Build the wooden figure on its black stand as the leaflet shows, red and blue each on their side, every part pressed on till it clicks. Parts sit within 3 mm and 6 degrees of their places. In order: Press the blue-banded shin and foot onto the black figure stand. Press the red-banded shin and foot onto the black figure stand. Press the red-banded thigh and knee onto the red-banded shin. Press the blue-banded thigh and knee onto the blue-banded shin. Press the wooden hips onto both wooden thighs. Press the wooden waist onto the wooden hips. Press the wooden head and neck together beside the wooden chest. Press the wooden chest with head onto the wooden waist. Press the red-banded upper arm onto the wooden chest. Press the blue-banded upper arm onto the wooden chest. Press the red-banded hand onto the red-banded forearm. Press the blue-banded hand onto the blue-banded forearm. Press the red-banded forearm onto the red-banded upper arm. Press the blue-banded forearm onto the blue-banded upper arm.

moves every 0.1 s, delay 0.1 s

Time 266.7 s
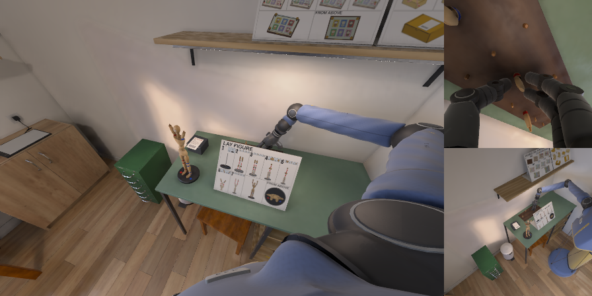C544 R570686432467594511417477450021t500478676i515521678m485521678e659579337 E478544

R499499498i500495500
Rt500505500i500494500m500496500
Rt500504500i500495500m500496500
Rt500505500i500494499
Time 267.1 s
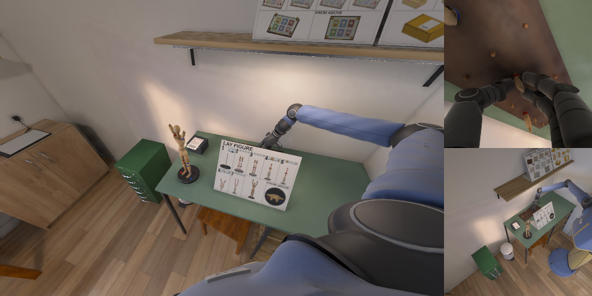C544 R570686432467594511417477450008t500484676i515514678m485516678e659579337 E478544

Rt500505500i500494499m500496500
Rt500505500i500495500m500496500
Rt500499500i500501500m500496500
Ri500501500m500496501
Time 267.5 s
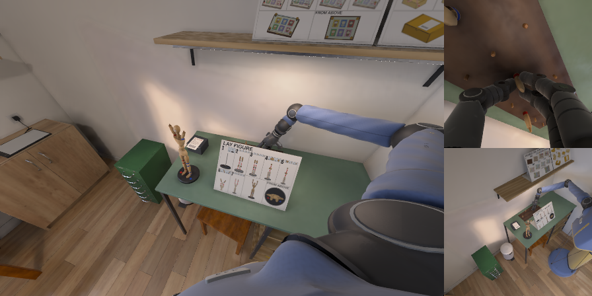C544 R570686432467594511417477450002t500487677i515512679m485511678e659579337 E478544

R499499499m500496500
Rt500503499i500497499m500500499
Rt500509497i500493498m500497498
Rt500513495i500489496m500494497
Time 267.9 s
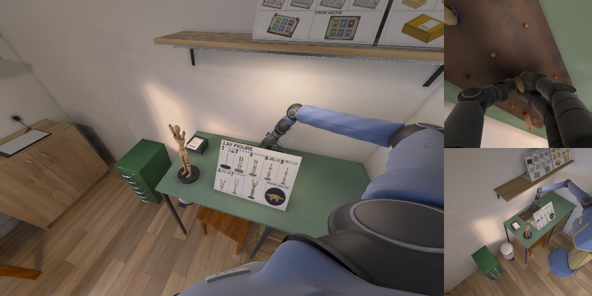C544 R570686432467594510417477450000t500488676i515512678m485509677e659580337 E478544

Rt500513494i500488495m500492496
Rt500511495i500488495m500494497
Ri500487495
Rm500497499
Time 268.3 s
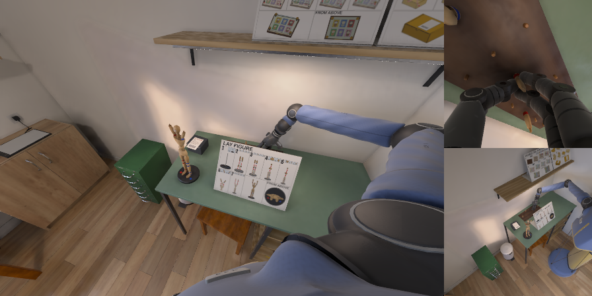C544 R570686432467594510417477450000t500490675i515511678m485504675e659580337 E478544

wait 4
R499494498
R499488499
R498481500500503500500
R495478503500507500500
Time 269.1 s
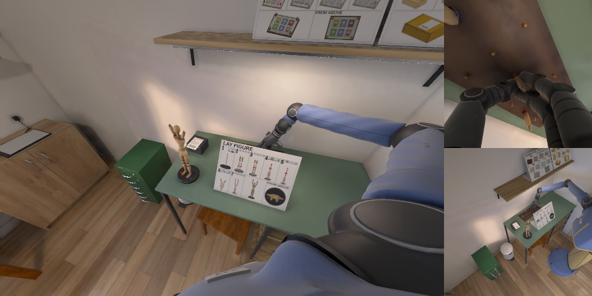C544 R570684432467594511416477450000t500490675i515511678m485504675e659578337 E478544

R491477507500513501500
R486479511500519501500
R483482514500525501500
R480485516500529501500e491504510
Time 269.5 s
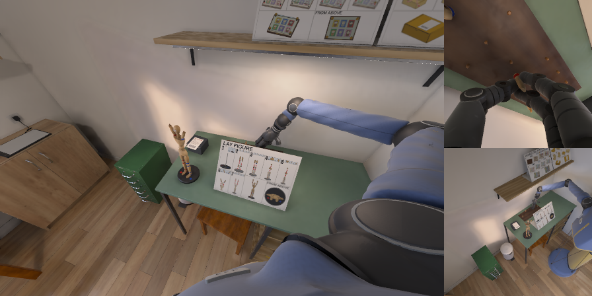C544 R566675436470594517408476470000t500490675i515511678m485504675e658578339 E478544

R479486517500531502500
R479487517500531502500
R480488517500531501500
R479488517500531501500
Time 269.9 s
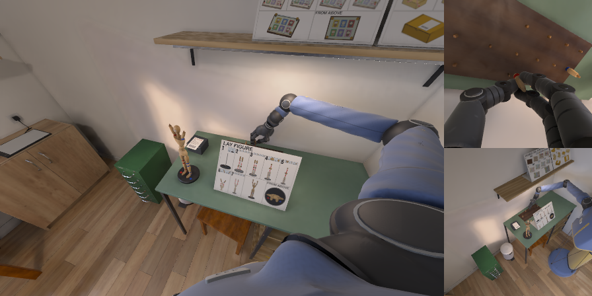C544 R559671443476593528404473507000t500490675i515511678m485504675e654580343 E478544

R479490517500530501500t500509496i500486494
R481493515500528501500
R484499512501523501500
R487503509501518501500
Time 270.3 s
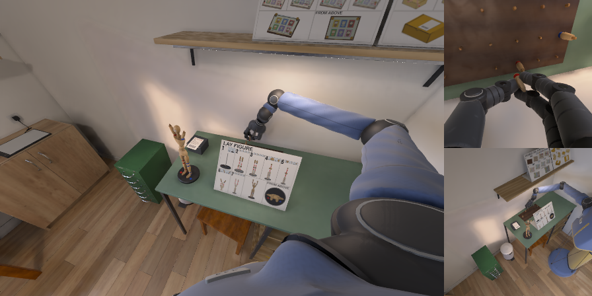C544 R551668452489593535418472550000t500490675i515511678m485504675e642587354 E478544

R492506505500511500500
R497507501500506500500
R499504499
hold
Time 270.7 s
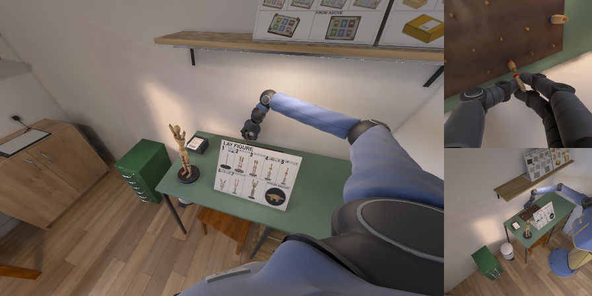C544 R549671454494593537427471562000t500490675i515511678m485504675e638589356 E478544

hold
hold
R499502499500498500500e501498500
R500505499500497500500
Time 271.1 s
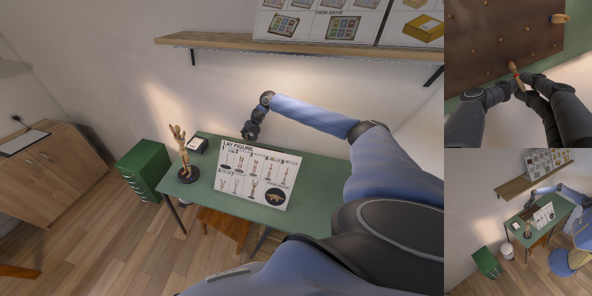C544 R548672454494593537426471561000t500490675i515511678m485504675e638589357 E478544

R500505499
R500504499500499500500
R499504499
R499504499
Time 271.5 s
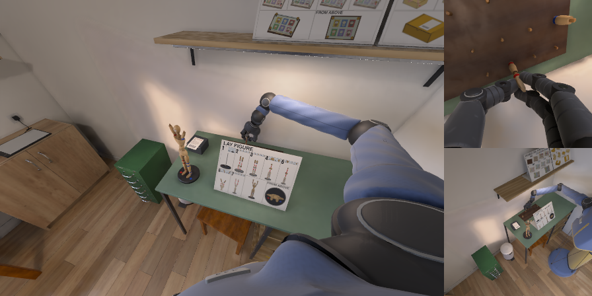C544 R548674455493593536425471559000t500490675i515511678m485504675e638589356 E478544

hold
hold
R500498498
hold
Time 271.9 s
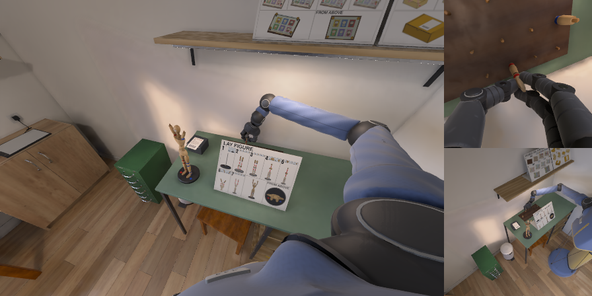C544 R548675454493593536425471559000t500490675i515511678m485504675e638589356 E478544

hold
R499498499
hold
R499497500
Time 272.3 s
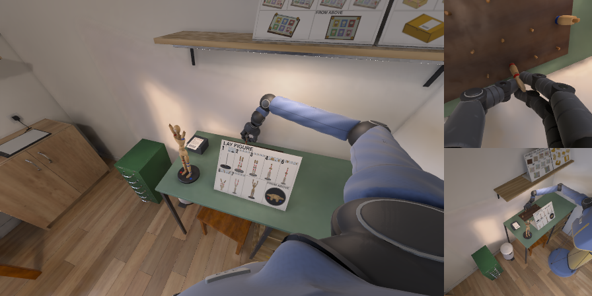C544 R548675455493593536425471559000t500490675i515511678m485504675e638589356 E478544

hold
Rt500509497i500485493
hold
hold
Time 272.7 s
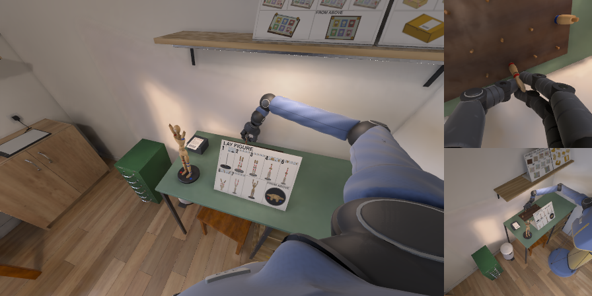C544 R548675455493593536425471559000t500490676i515511678m485504675e638589356 E478544

R499502498t500516492i500480490m500491496
R499506498t500523488i500474487m500486493
R500508499t500523487i500474486
R500509499t500523488i500473486m500487493
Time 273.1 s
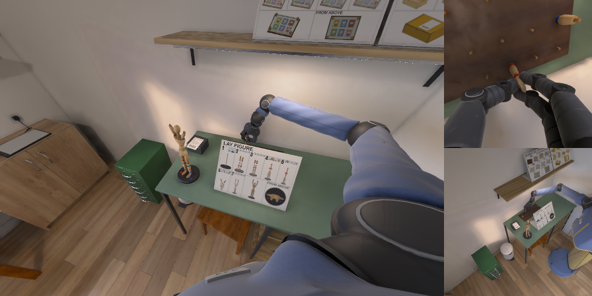C544 R548676455493593537425471559000t500492675i515511678m485501674e638590356 E478544

R500510498
R500511498
Rt500524486i500476489
hold
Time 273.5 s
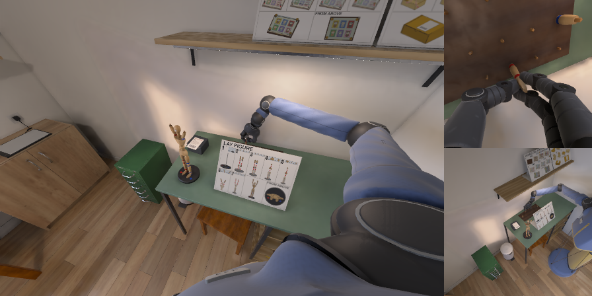C544 R549677456492593537425470559000t500493674i515512678m485502674e638591357 E478544

hold
R500505498
R500500498
R499496499
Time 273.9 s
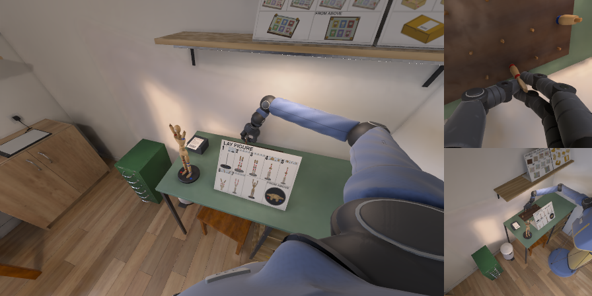C544 R549677456492593536425470559000t500493674i515512678m485502674e638590356 E478544

R499492498
R499492498
R500493498
hold
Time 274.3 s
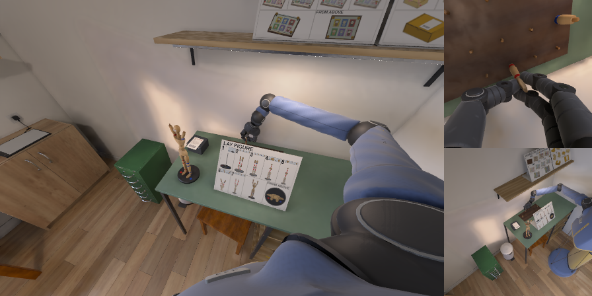C544 R548675455493593536425471559000t500493674i515512678m485502674e638590356 E478544

hold
hold
R499502499
R499504498
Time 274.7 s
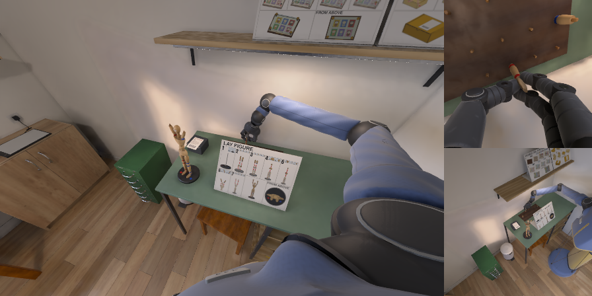C544 R548675455493593536425471559000t500493674i515512678m485502674e638590356 E478544

R499504498
R500502498
hold
hold
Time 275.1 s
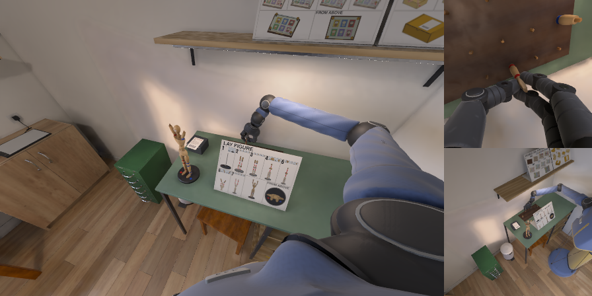C544 R548677455493593536425471559000t500493674i515512678m485502674e638590356 E478544

R499500499
hold
hold
Rt500517491i500482492m500491495
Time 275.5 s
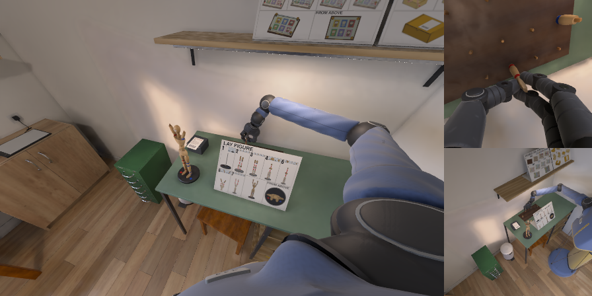C544 R548677455493593536425471559000t500493674i515512678m485502674e638590356 E478544

Rt500505498i500495498m500497499
Rt500499500i500501500m500501500
Rt500498500i500502500m500502500
Rt500497500i500503500m500503500
Rt500495500i500504499m500506500
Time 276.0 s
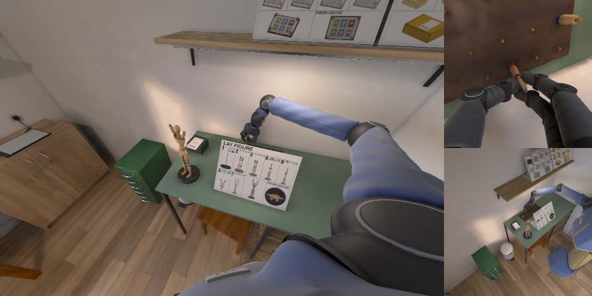C544 R548677455493593536425471559000t500491675i515515679m485503675e638590356 E478544

Rt500486501i500509499m500514502
Rt500484502i500509500m500514503
Rt500489502i500505500m500512503
Rt500497501i500501500m500507502
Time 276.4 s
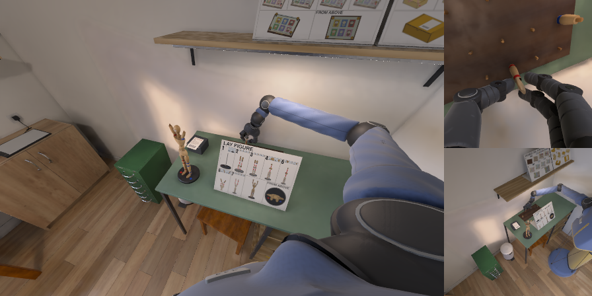C544 R548677455493593536425471559019t500478676i515523678m485516677e638590356 E478544

Ri500498500
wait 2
Rm500501500
R500497498
R500493498
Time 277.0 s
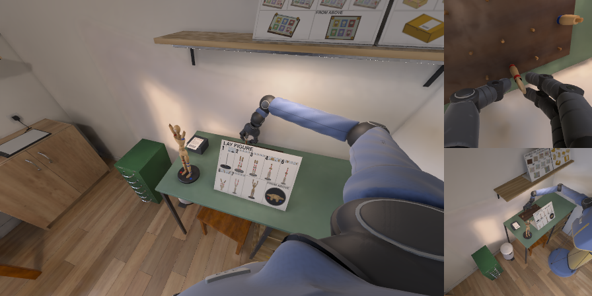C544 R548677455493593536425471559022t500477677i515522678m485521678e638590356 E478544

R500487498500499500500
R502478496500496500500
R506472493500493500500
R512472487500487499500
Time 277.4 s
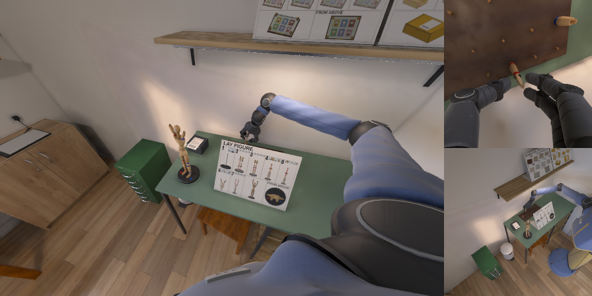C544 R549671454492593536423471556022t500477677i515522678m485521678e641587354 E478544

R517476481500481499500
R522483477500476499500
R527489475500474498500
R531493474500473498500
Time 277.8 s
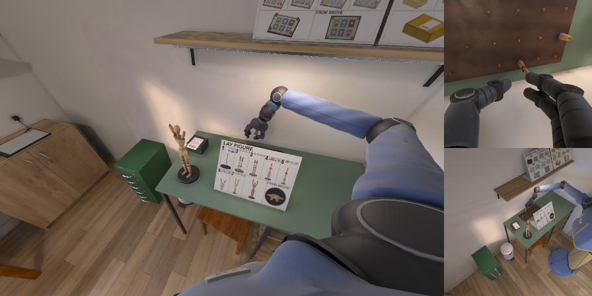C544 R557663446484593533409473532022t500477677i515522678m485521678e653580345 E478544

R534495475500473499500
R537497476500474499500
R539498477500475499500
R542500478500477499500
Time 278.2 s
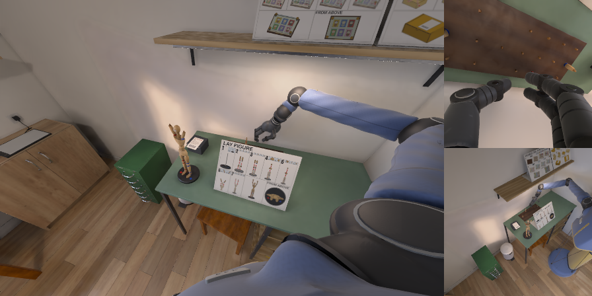C544 R571661436475593525403475496022t500477677i515522678m485521678e664571332 E478544

R543500479500478499500
R543501479499479499500
R539501481500481499500
R533502484500484499500
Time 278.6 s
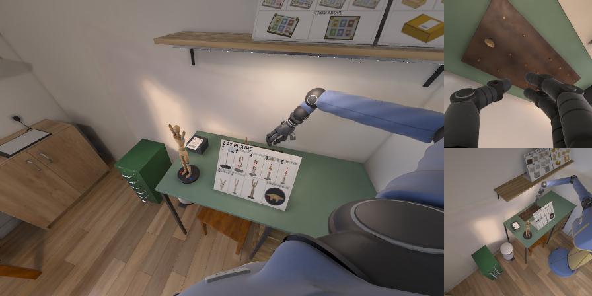C544 R588662427469594516409476466022t500477677i515522678m485521678e671563321 E478544

R526503487500488499500
R516504492500492499500
R508504495500496500500
R502502497500498500500
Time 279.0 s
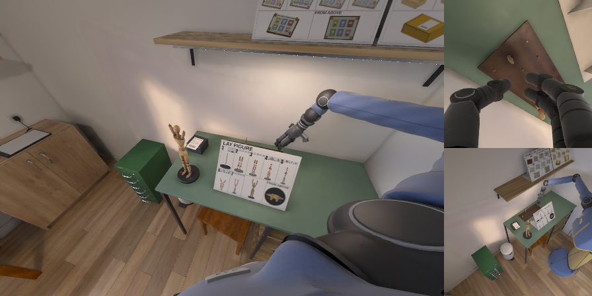C544 R597664423468594512416477452022t500477677i515522678m485521678e673560318 E478544

hold
hold
R500499499
R500502499
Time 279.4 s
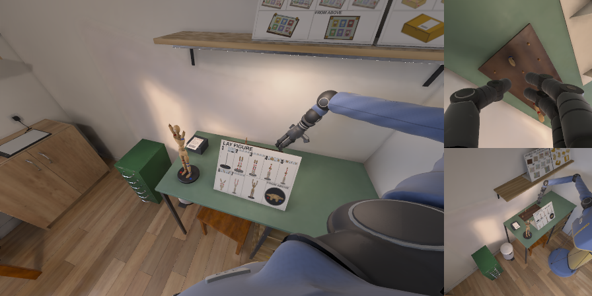C544 R598665423467594511416477451022t500477677i515522678m485521678e673560318 E478544

R499506499
R499514498
R499521498
R499527499500500499500
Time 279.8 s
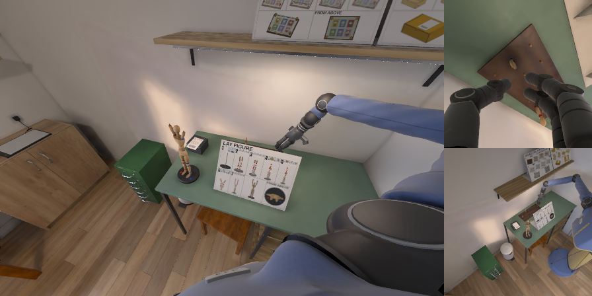C544 R598671422468594511416477451022t500477677i515522678m485521678e673562319 E478544

R499530499
R499529498500499500500
R500524498
R499516498500500500500
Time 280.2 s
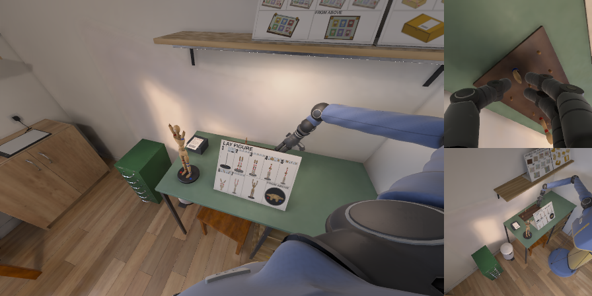C544 R598683422468594510416477450022t500477677i515522678m485521678e671566321 E478544

R499509498
R499503499
hold
hold
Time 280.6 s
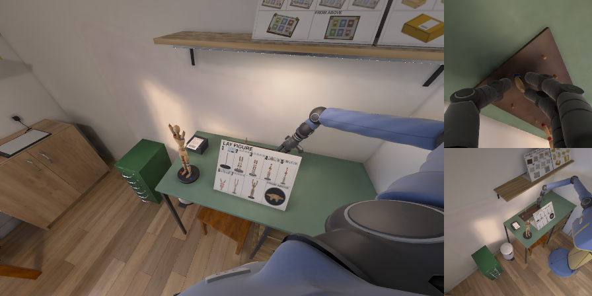C544 R598686422468594510416477451022t500477676i515522678m485521678e671567322 E478544

Rt500505500i500495500m500495500
R499499500
Ri500495500
R499498499t500505500i500495500m500495500
Rt500504500i500495500m500495500
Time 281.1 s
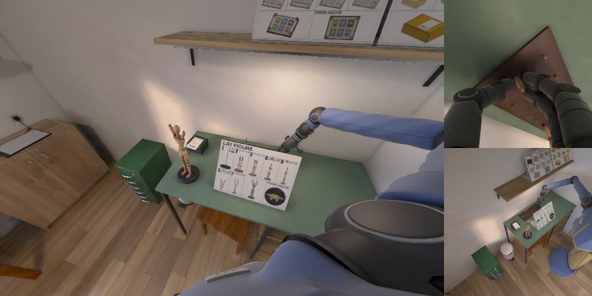C544 R598686423468594510416477451013t500482676i515517678m485517678e671567322 E478544

Rt500504500i500495500m500495500
Rt500505500i500495500m500495500
Ri500495500m500495500
Rt500499500i500499500m500495500
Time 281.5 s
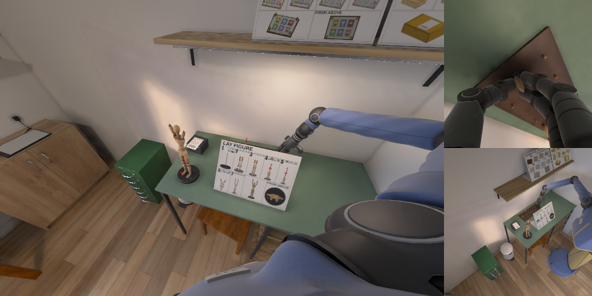C544 R598686422468594510416477451003t500487677i515512679m485511678e671567322 E478544

Rt500502499i500497498m500499499
Rt500507497i500493497m500496498
Rt500512495i500490496m500494497
Rt500507497i500494497m500497498
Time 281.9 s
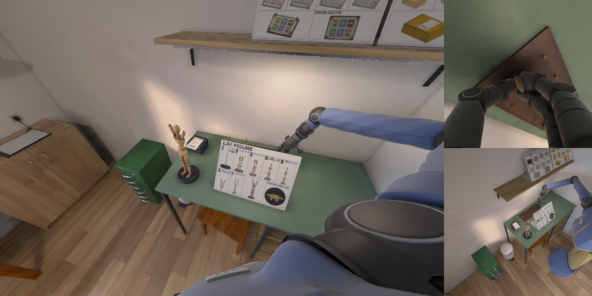C544 R598686423468594510416477451000t500489676i515511678m485507677e671567322 E478544

Rt500505498i500492497
hold
hold
hold
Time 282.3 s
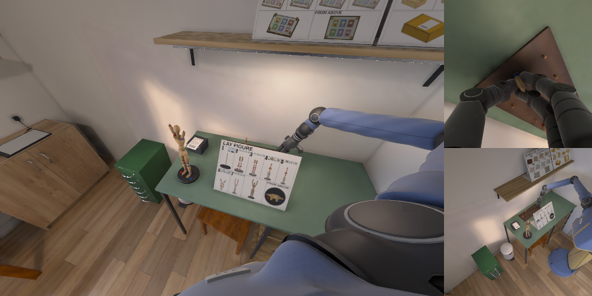C544 R598686422468594510416477451000t500490676i515512678m485505676e671567322 E478544

R500494498
R499488498
R494481500500502500500
R486477503500504500500
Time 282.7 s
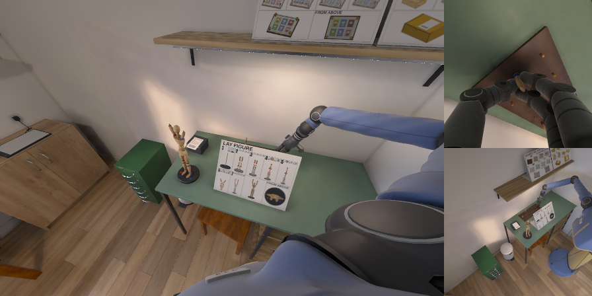C544 R597682423468594511416477452000t500490676i515512678m485505675e671566321 E478544

R473478506500508500500e494502510
R462482510500512500500
R453485513500514500500i500491497m500499500
R449489514499516501500t500506498
